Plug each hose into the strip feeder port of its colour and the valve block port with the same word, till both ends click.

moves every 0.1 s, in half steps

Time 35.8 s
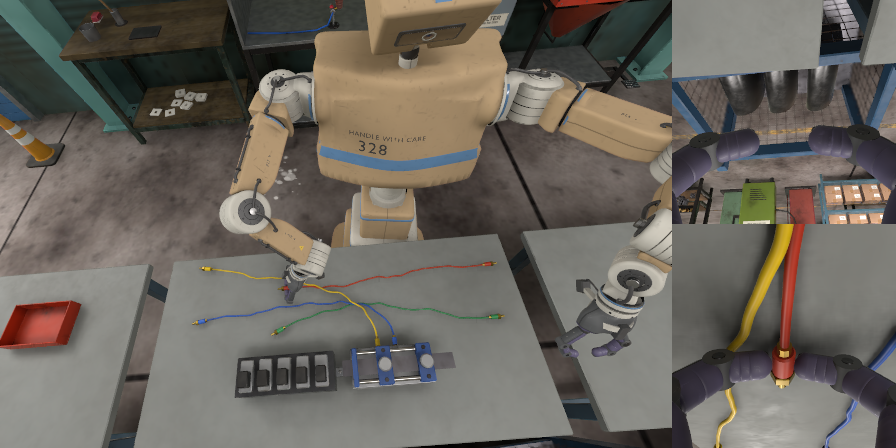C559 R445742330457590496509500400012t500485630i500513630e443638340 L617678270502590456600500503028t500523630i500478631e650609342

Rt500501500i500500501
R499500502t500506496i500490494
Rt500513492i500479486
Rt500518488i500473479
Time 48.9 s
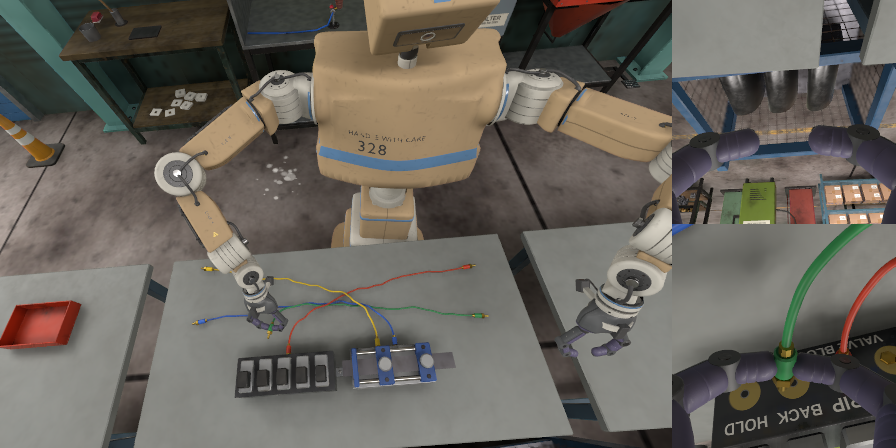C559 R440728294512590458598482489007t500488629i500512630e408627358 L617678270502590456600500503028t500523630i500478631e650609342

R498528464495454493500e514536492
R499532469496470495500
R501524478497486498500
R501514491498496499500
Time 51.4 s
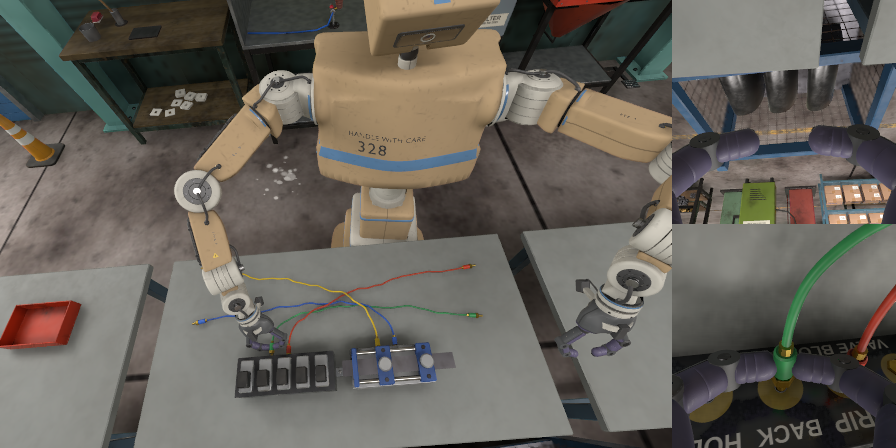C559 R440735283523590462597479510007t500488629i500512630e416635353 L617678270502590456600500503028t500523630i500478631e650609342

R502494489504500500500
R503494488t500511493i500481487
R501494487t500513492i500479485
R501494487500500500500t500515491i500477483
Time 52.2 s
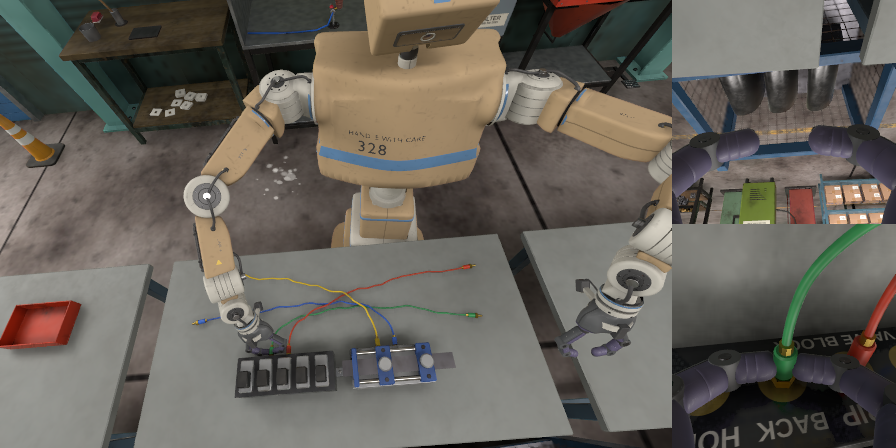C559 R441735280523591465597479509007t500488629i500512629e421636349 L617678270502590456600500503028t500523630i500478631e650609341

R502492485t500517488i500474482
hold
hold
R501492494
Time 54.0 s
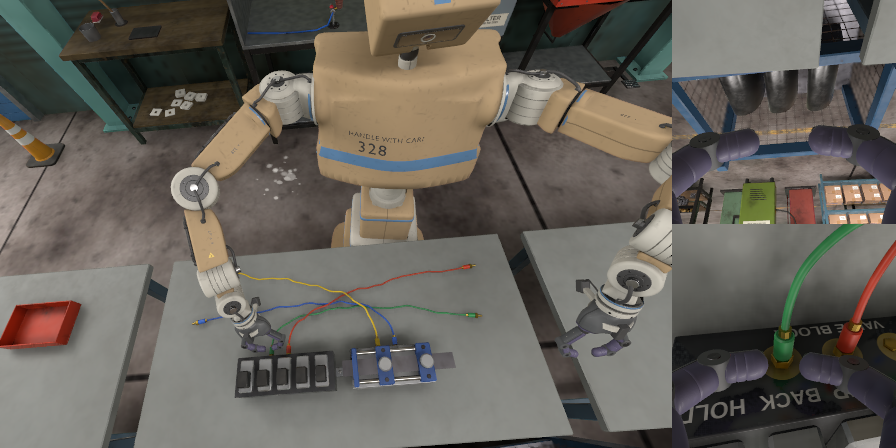C559 R439729283521591464598480507020t500481630i500518630e415630353 L617678270502590456600500503028t500523630i500478631e650609342

R444444556502538504500
R427456566505552507500e450466550
R417472570507562508500e459474546
R419484566505564507500e471484538
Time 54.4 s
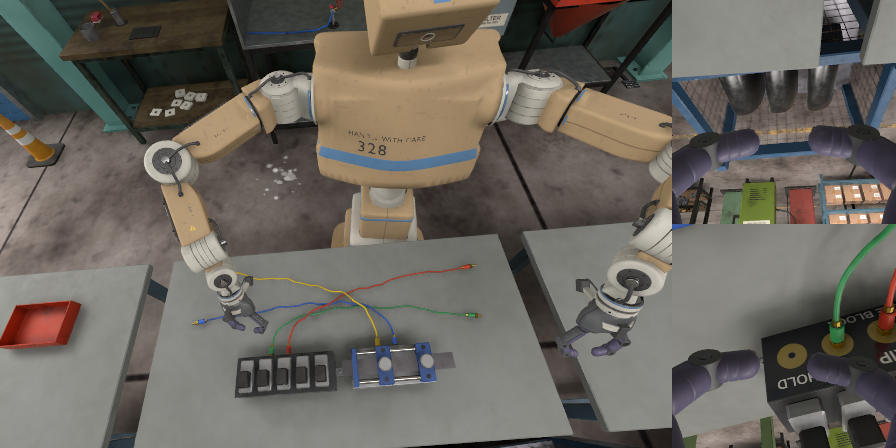C559 R425720295505592461595484474028t500477630i500522631e403623364 L617678270502590456600500503028t500523630i500478631e650609342

R420492565505566507500
R423490561506566510500
R434494554506558510500
R445492542505546507500
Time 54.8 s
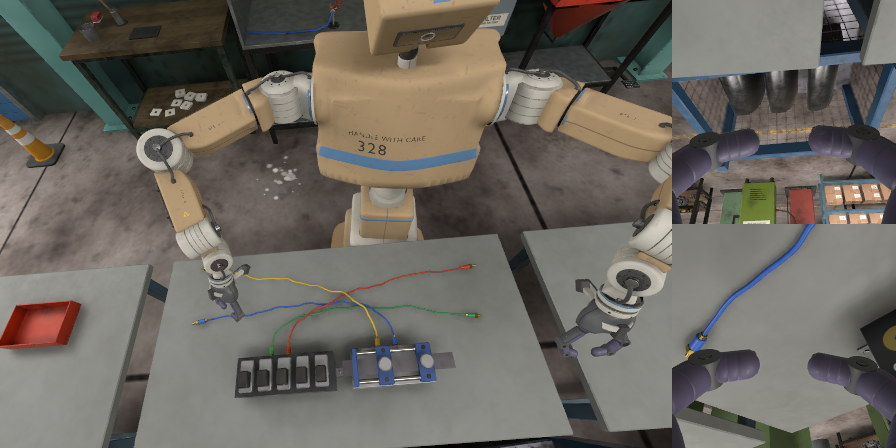C559 R409718307483593467575491435028t500477630i500522631e399622370 L617678270502590456600500503028t500523630i500478631e650609342

R462494529504532505500
R475494520502522504500
R488496512
hold
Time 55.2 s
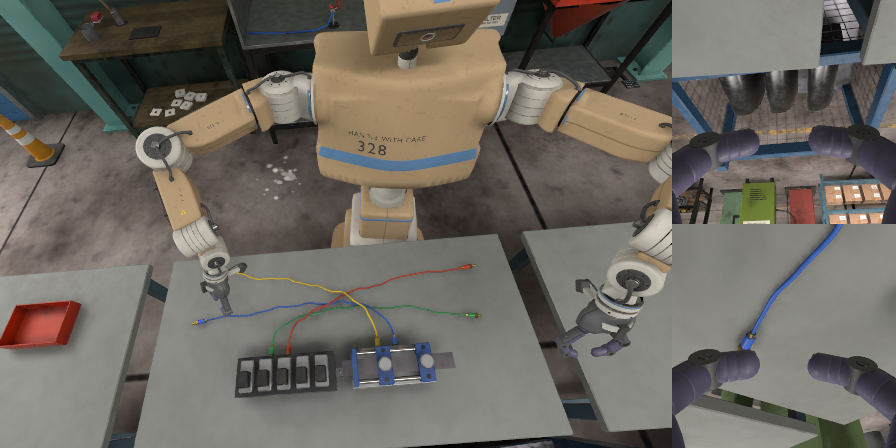C559 R402718311476593472563494423028t500477630i500522631e399622371 L617678270502590456600500503028t500523630i500478631e650609342

R501498503500500500500
hold
B500499501
R502496501 B500494511
B501485528
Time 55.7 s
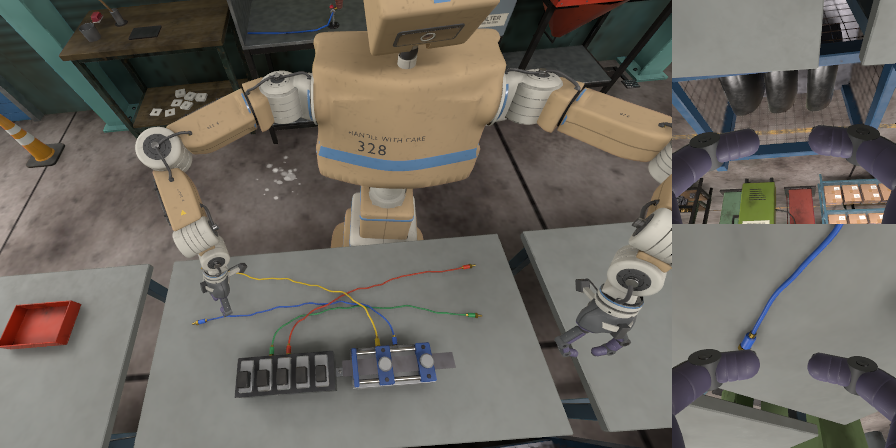C559 R403718310476593472564494423028t500477630i500522631e398622370 L618678271502590456600500504028t500523630i500478631e649609343

B502477544
B502474548
B502477543
B501487525
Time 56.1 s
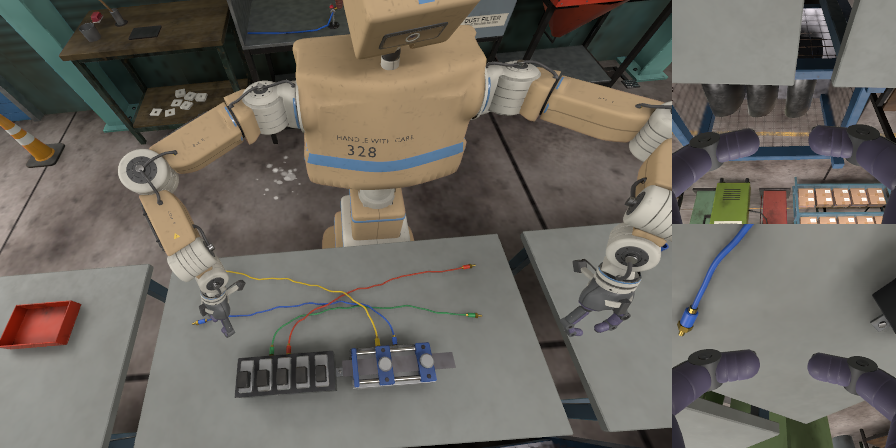C559 R406718294480593469573493432028t500477630i500522631e394622353 L624678283508590457599500517028t500523630i500478631e647609357

hold
hold
hold
hold
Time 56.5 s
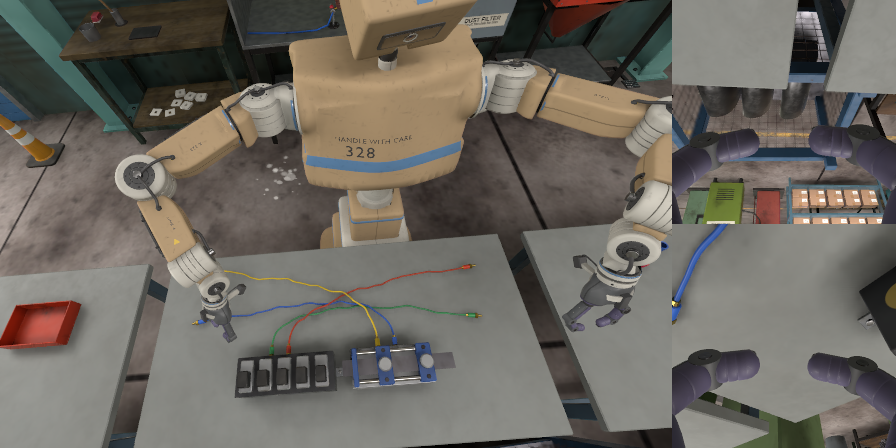C559 R407718293480593469574494433028t500477630i500522631e394622351 L625678284508590457598500518028t500523630i500478631e647609359

hold
hold
hold
hold
R489500510499510502500
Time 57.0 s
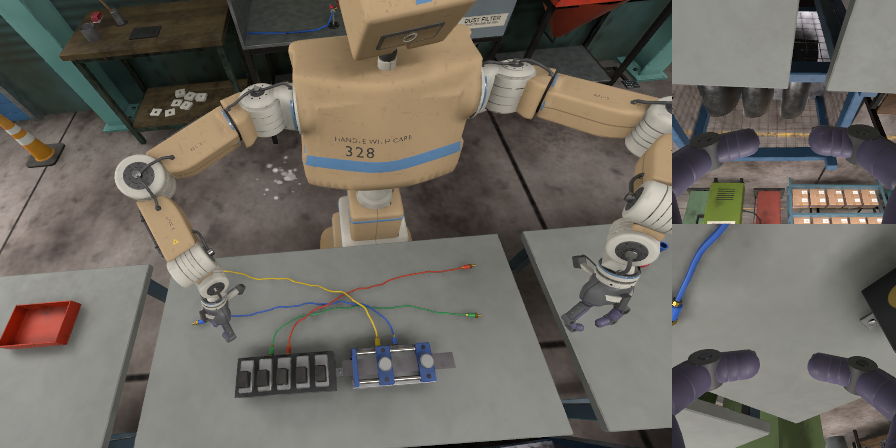C559 R407718293480593469574494433028t500477630i500522631e394622351 L625678284508590457598500518028t500523630i500478631e647609359

R476504518501520503500
R455510529501534505500
R440514535503544506500
R424522546502552508500
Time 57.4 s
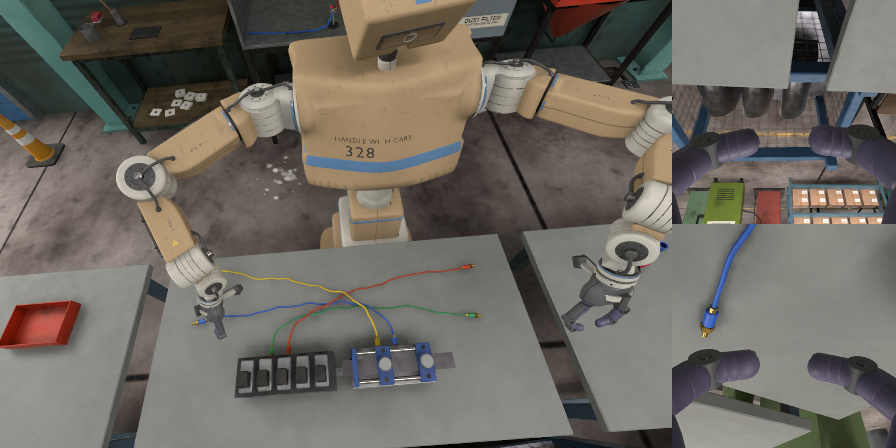C559 R398720298471592475558496419028t500477630i500522631e394623352 L625678284508590457598500518028t500523630i500478631e647609359

R417530551502552508500
R428542539502542508500
R447550523501528505500
R472544509501514503500
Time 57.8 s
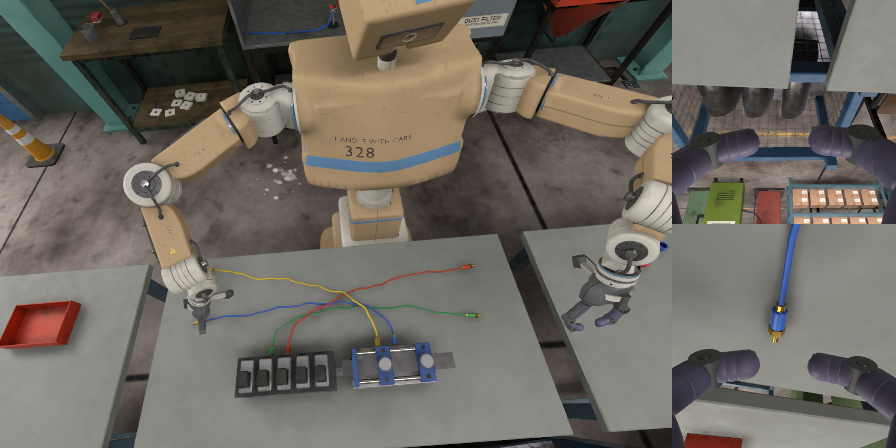C559 R384729305461591487532500405028t500477630i500522631e395628352 L625678284508590457598500518028t500523630i500478631e647609359

R484530504
R496514502
hold
hold
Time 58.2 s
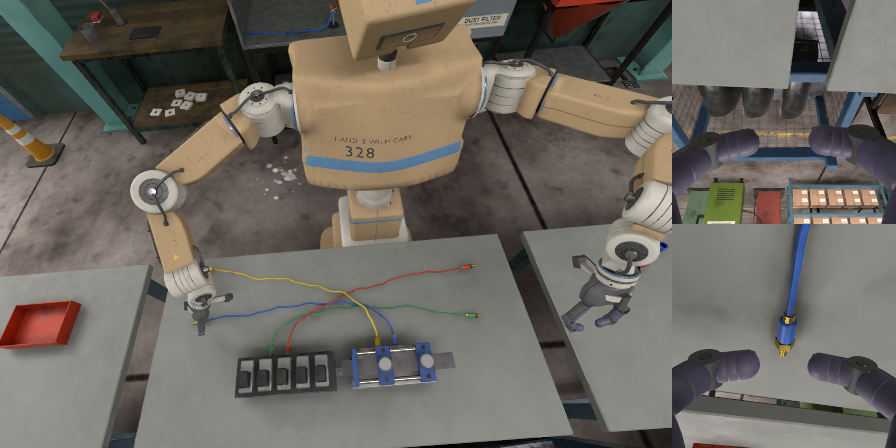C559 R381733305460591488530500405028t500477630i500522631e396631351 L625678284508590457598500518028t500523630i500478631e647609359

hold
hold
hold
R502496501
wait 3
R497504498500506500500t500503499i500498499
R492514498500510500500t500506498i500492497
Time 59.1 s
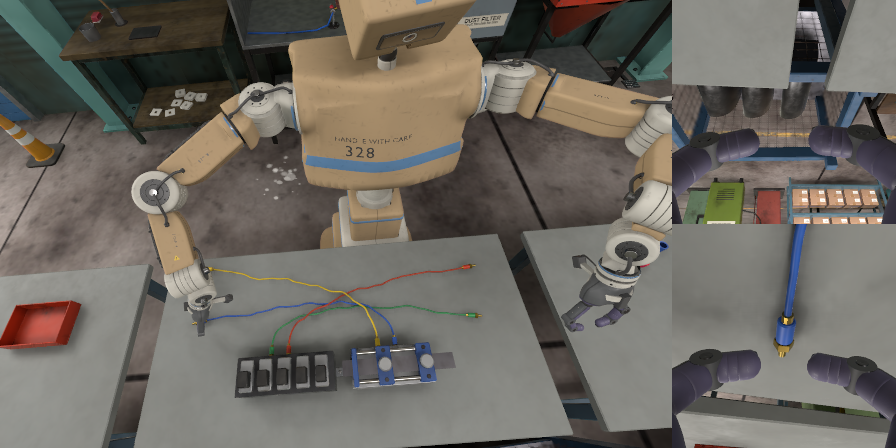C559 R381734305460591489527500404025t500479630i500521630e396631350 L625678284508590457598500518028t500523630i500478631e647609359

R490526497500510500500t500503499i500497499
R492532498498508499500t500505498i500492497e524522479
R497528498t500499500i500499500
R497518501t500503499i500494498
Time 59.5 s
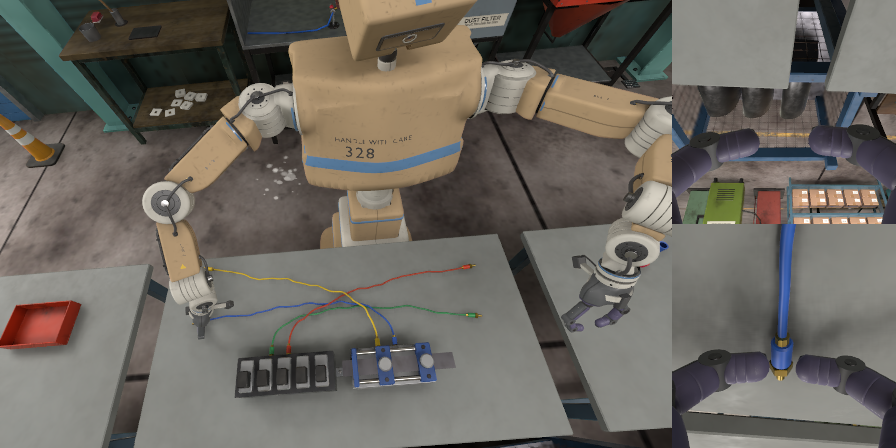C559 R380741304460591490523500403016t500483628i500515628e400635347 L625678284508590457598500518028t500523630i500478631e647610359

R501510503t500502502i500498503
R501508503t500503502
Rt500503502i500498503
Rt500499501i500496501
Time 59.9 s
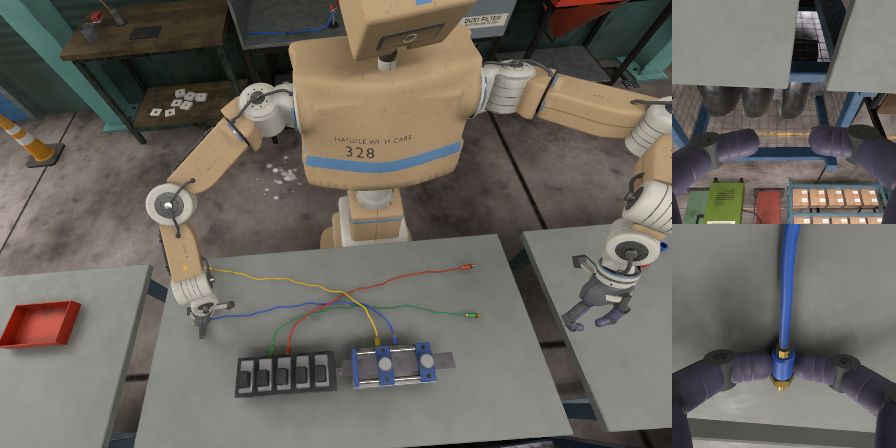C559 R380742304460591490523500403010t500486630i500513631e401637347 L625678284508590457598500518028t500523630i500478631e647609359

R501498503500502500500t500504498i500492496
R501500503t500511493i500483488
Rt500517488i500476480
R501494503t500514491i500480485
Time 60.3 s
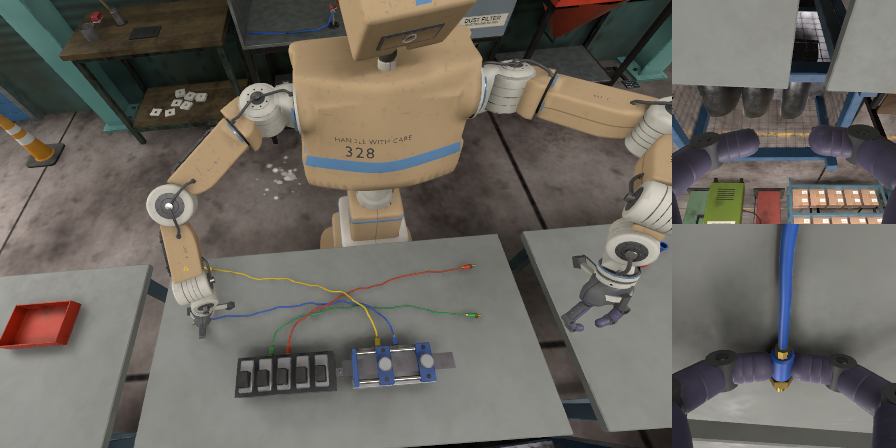C559 R380742304460591491522500402007t500487629i500511630e401637347 L625678284508590457598500518028t500523630i500478631e647610359

R503480502500498500500t500510494i500485490
R506462501500496500500t500506497i500489494
R523440500501490503500
R544428500502482504500
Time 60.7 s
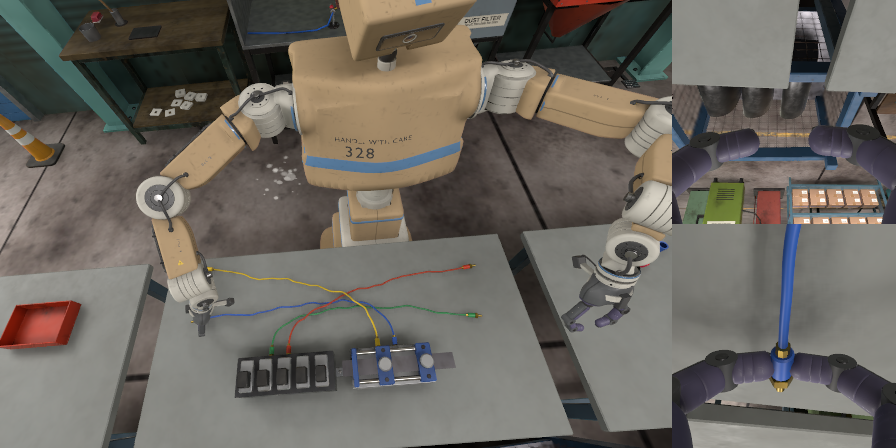C559 R383734304460591489527500404008t500487629i500511630e399633348 L625678284508590457598500518028t500523630i500478631e647609359

R571426497504470505500t500508495i500488492
R591432495504460505500t500509494i500485490
R608448494506454506500t500511493i500483488e524476470
R620466493506452506500t500513492i500480486e542484455
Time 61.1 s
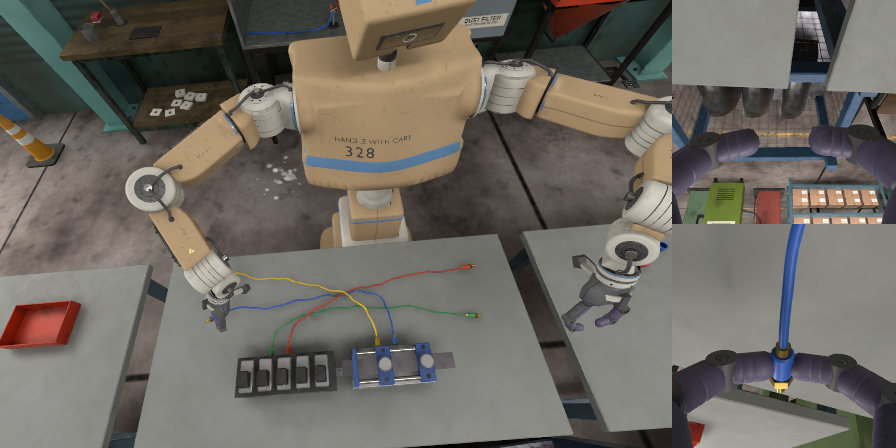C559 R402722303461590480553504415007t500487629i500511630e398626347 L625678284508590457598500518028t500523630i500478631e647609359

R624484494508452507500t500514491i500478484
R624494494506452506500t500516489i500476481
R624500494506452506500t500514490i500477483
R621502494506452506500t500511493i500482487
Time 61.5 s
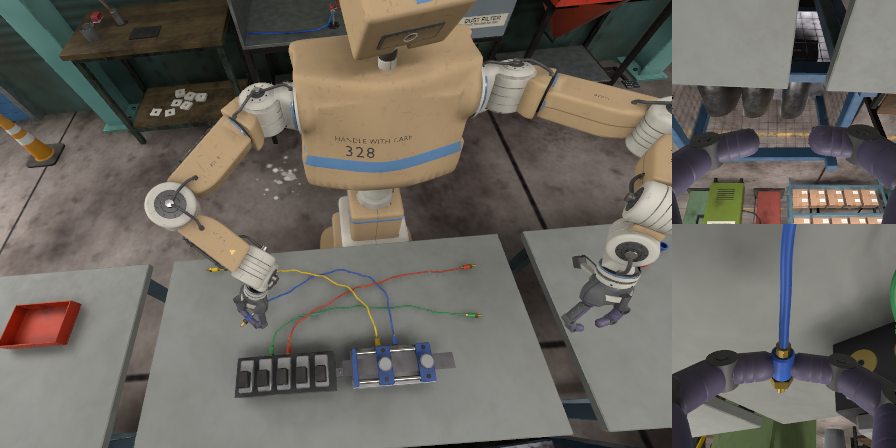C559 R427721301465589471578510438007t500487629i500511630e410626337 L625678284508590457598500518028t500523630i500478631e647609359

R621504494506452506500t500507496i500487492e584508452
R622506493506450506500t500506497i500489493
R620508493506452506500
R620512493504452505500
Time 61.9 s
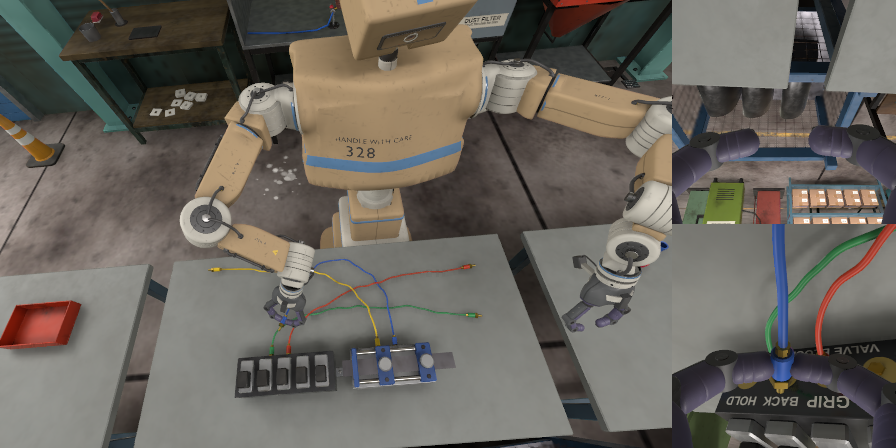C559 R453723299473589464594516470007t500487629i500511630e428628328 L625678284508590457598500518028t500523630i500478631e647609359

R620520489504450505500
R610526483504452505500e582516486
R590534476505460503500t500508495i500486491
R560538473503470502500t500510494i500484489
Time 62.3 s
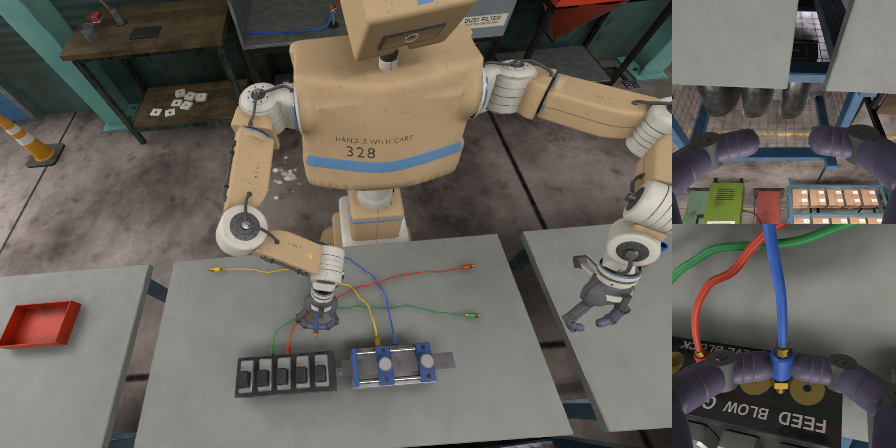C559 R474730295481590460598521500007t500487629i500511630e444632325 L625678284508590457598500518028t500523630i500478631e647609359

R529534475502480501500t500512493i500481487
R508526482500488500500t500513491i500479484
R499512490t500515490i500477482
Ri500477483
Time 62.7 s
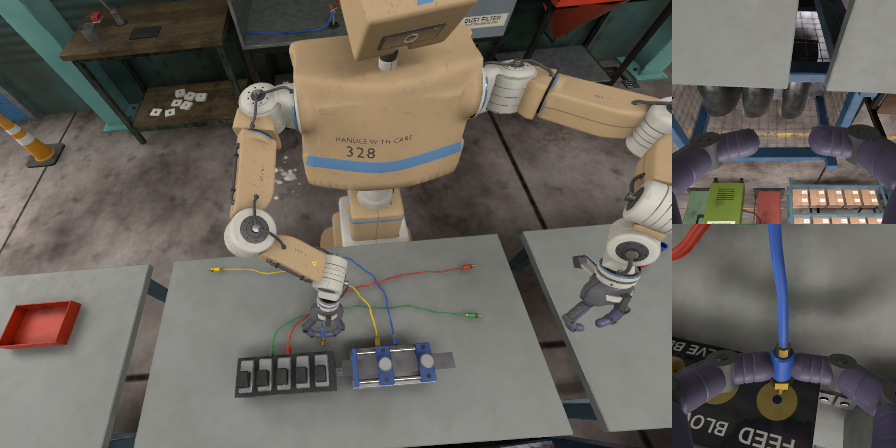C559 R477735291484590459597521508007t500487629i500511630e448636326 L625678284508590457598500518028t500523630i500478631e647609359

Rt500511494i500482488
Rt500507496i500487492
Rt500506497i500489493
hold
R496498502
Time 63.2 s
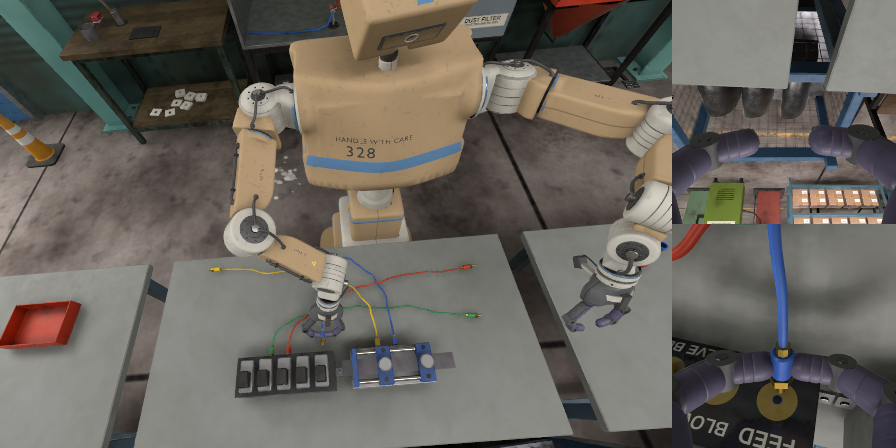C559 R477735291484590459598521507007t500487629i500511630e447636326 L625678284508590457598500518028t500523630i500478631e647609359

hold
R496498502
hold
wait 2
R498498496500502500500
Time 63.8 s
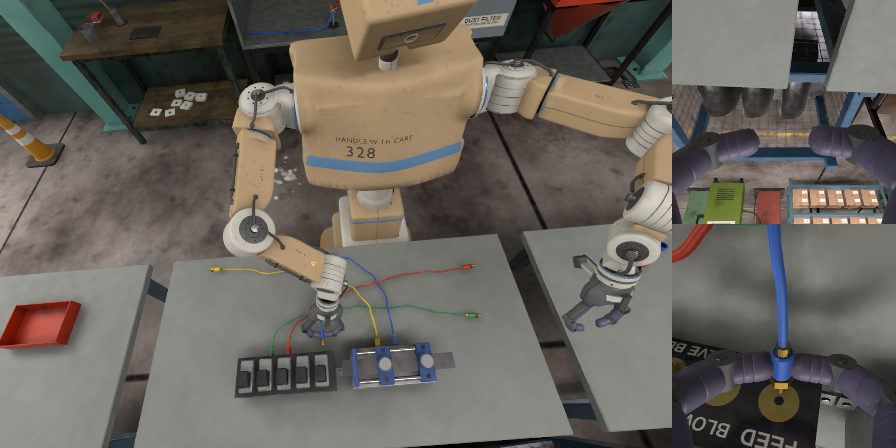C559 R476735291484590459598521507007t500487629i500511630e447636326 L625678284508590457598500518028t500523630i500478631e647609359

R497498489500504500500
R497498485
R499496486
R500496488
